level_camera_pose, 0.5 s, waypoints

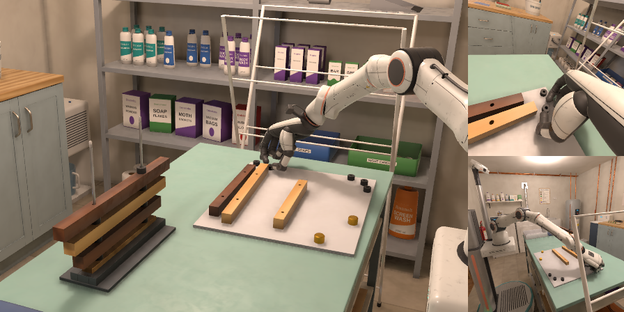R 128 651 1675, -30 94 -16, -45 0 89, 15, tips 25 41 154, 24 93 156, 9 62 105, -14 57 93, -31 56 84. Base. Camera 664, 1 34 94, 100 -2 0
R532663669470594484455500589015t500500500i500500500m500500500r500500500l500500500 B500500500

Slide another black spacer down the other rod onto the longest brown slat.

R532664669469594485455500589011t500505500i500496501m500500501r500501500l500500501
